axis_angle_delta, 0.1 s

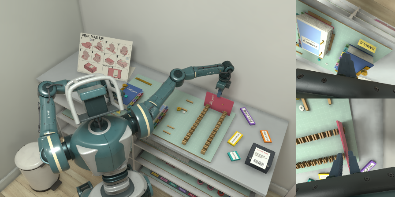R 98 -793 157, 1 1 -100, 49 -87 0, 16. L 332 -222 147, 9 -41 -91, 76 62 -20, 0. Base. Camera -722 157 1233, 64 -34 -69, -47 -88 1

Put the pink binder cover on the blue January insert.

right position: -0.7 -0.4 -2.4
left position: 0.0 0.0 -0.1
base: 0.0 0.0 0.0
